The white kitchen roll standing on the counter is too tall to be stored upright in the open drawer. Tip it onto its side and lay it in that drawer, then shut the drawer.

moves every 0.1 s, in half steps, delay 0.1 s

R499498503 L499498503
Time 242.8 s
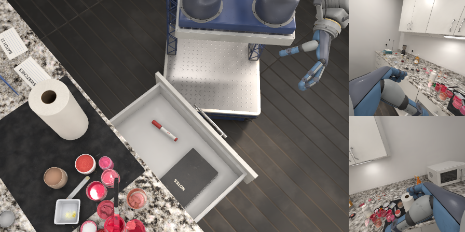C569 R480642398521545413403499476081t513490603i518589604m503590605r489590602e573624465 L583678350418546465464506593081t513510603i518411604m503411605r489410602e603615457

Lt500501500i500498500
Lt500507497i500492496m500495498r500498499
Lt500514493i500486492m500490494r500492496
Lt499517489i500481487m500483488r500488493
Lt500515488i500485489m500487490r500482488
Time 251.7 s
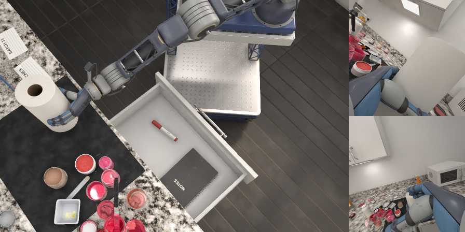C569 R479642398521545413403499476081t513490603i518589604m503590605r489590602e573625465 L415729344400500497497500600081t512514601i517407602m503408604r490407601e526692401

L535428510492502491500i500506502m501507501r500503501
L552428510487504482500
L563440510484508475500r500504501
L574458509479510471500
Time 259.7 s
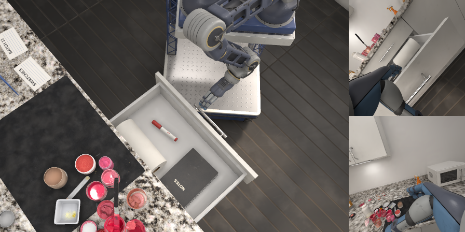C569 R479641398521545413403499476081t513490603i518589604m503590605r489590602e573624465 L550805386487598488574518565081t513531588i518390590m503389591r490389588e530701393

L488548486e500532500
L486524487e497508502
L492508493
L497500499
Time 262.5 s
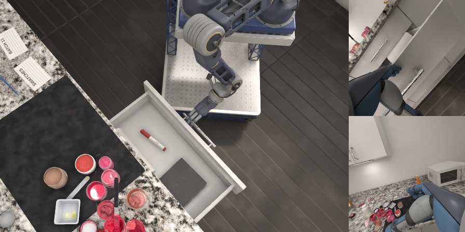C569 R479641398521545413403499476081t513490603i518589604m503590605r489590602e573625465 L534818371485598487573520565081t513531588i517390590m503390591r489389588e530703393

L460502465496500505500m500496498r500498498
L459502464496500505500
L459500464496500505500
L459500464496500505500
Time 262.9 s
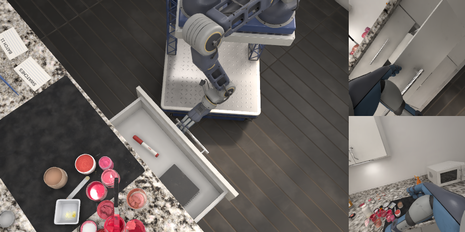C569 R479641398521545413403499476081t513490603i518589604m503590605r489590602e573625465 L526819364482597484572525564081t513531588i518390590m504389591r490389587e530704393

L459500464494500506500
L459502464494500506500
L458500462496500505500i500498498
L455500461496500505500
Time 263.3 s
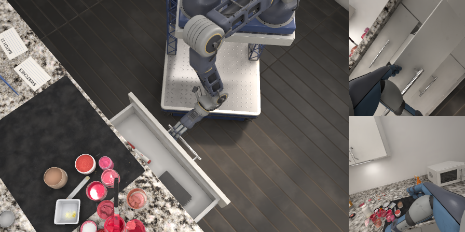C569 R479641398521545413403499476081t513490603i518589604m503590605r489590602e573625465 L518820357478596480571530563081t513531588i518390590m504389591r490389587e530705393

L454502459494500506500
L451502459494500506500
L450500457495500507500m499496498e497520504
L449500455495500507500e502522499
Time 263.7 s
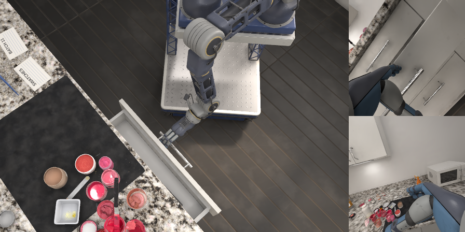C569 R479641398521545413403499476081t513490603i518589604m503590605r489590602e573625465 L508821348474594477570535562081t513531588i518390590m504389591r490389587e531708392

L447500454492500507500r499499500e503522498
L446500453492500507500e508526493
L445500451493500508500e507530496
L444500449493500508500
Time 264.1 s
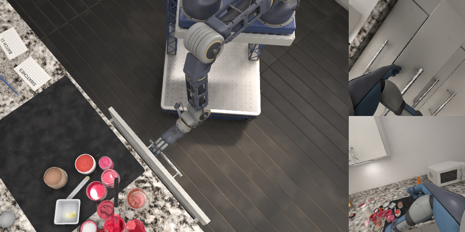C569 R479641398521545413403499476081t513490603i518589604m503590605r489590602e573625465 L498822338469591472568541560081t513531588i518390589m503390591r489389588e531713392

L445500451494500506500
L448500453494500506500
L454500459495500507500
L461498467496500505500r500500499
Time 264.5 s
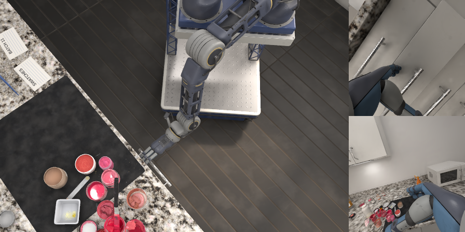C569 R479641398521545413403499476081t513490603i518589604m503590605r489590602e573625465 L486823329465588469566547558081t513531588i518389589m503389591r489388588e533720391

L469498474496500505500r500501500
L475496480i500499500
L484496488
Li500501501
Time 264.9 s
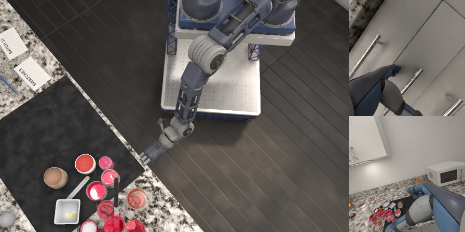C569 R479641398521545413403499476081t513490603i518589604m503590605r489590602e573625465 L480823323463587467565550557081t513531588i518388589m503387590r489389587e536727390

Li500502501m500501500
hold
hold
Lm500501501
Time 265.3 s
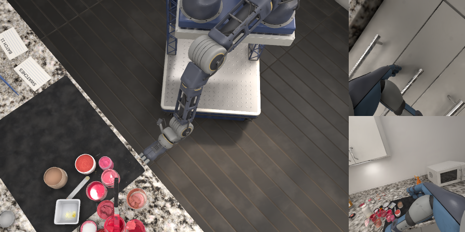C569 R479642398521545413403499476081t513490603i518589604m503590605r489590602e573625465 L480823323463587467565550557081t513531588i518390590m503388589r489389587e536727390

Lm500502501
hold
hold
hold
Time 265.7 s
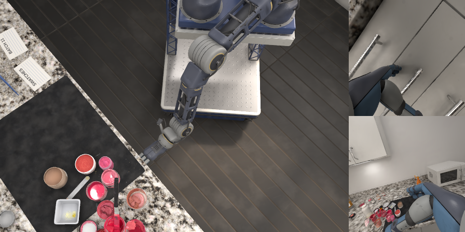C569 R479641398521545413403499476081t513490603i518589604m503590605r489590602e573625465 L480823323463587467565550557081t513531588i518390590m503389590r489389587e536727390

L520496519
L541492536
L556482551
L563472559
